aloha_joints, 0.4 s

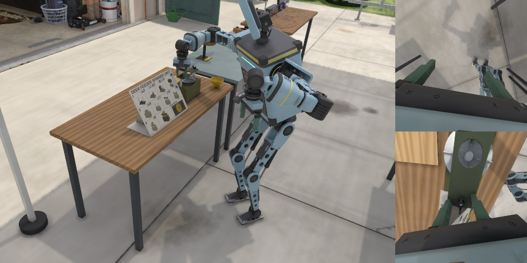R joints 92 82 -77 114 -94 87 147, 393 -442 204, 0 0 -100, -91 42 0, 44. L joints 138 82 -96 107 -79 111 -154, 380 476 382, 0 0 -100, 0 -100 0, 110. Torso joints 464. Base. Camera 1042 1535 1134, -31 -77 -55, -94 34 5
[2.404, 1.429, -1.667, 1.860, -1.382, 1.934, -2.681, 1.00, 1.609, 1.434, -1.342, 1.989, -1.634, 1.526, 2.562, 0.40, 0.464, 0.000, 0.000, 0.000]

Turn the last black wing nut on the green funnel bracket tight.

[2.404, 1.429, -1.667, 1.860, -1.382, 1.933, -2.682, 1.00, 1.616, 1.435, -1.343, 1.989, -1.629, 1.531, 1.668, 0.40, 0.464, 0.000, 0.000, 0.000]
